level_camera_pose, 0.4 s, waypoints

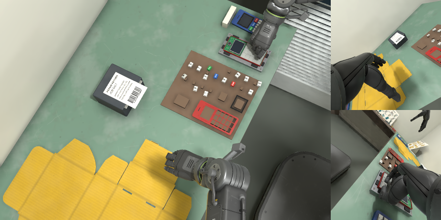R 200 1187 557, -4 100 -8, -53 -9 -84, 4, tips 15 26 90, 15 49 92, 6 36 58, -8 35 51, -18 33 47. L -29 999 168, 0 100 0, 88 0 -48, 81, tips 13 10 103, 18 -89 104, 3 -90 105, -11 -90 102, -24 -88 86. Camera 2010, -9 95 30, 100 9 0
R550797389496600492447491416004t500500500i500500500m500500500r500500500l500500500 L493750292500600500588500452081t500500500i500500500m500500500r500500500l500500500

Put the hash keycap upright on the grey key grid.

R550796389496600492447491416000t500503499i500497498m500500501
